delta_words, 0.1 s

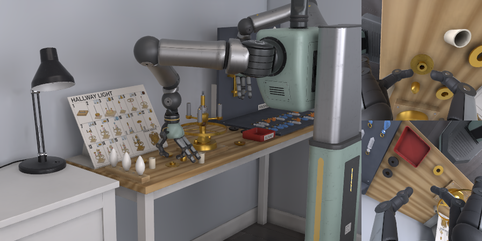R 277 416 2321, 0 100 1, 2 1 -100, 37, tips 0 -28 145, 23 103 129, 0 27 146, -23 102 129. L -34 602 1948, 1 100 1, -88 0 47, 32, tips 0 26 129, 23 -102 129, 0 -24 131, -23 -102 129. Base. Camera 630, 0 23 97, 100 0 0

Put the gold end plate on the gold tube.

R right 0 tipaway 0 close 1t500500500i500500500m500499500r500500500 L right 1 down 7 away 1 cw 1 close 1t500500500i500500500m500500500r500500500 B500500500
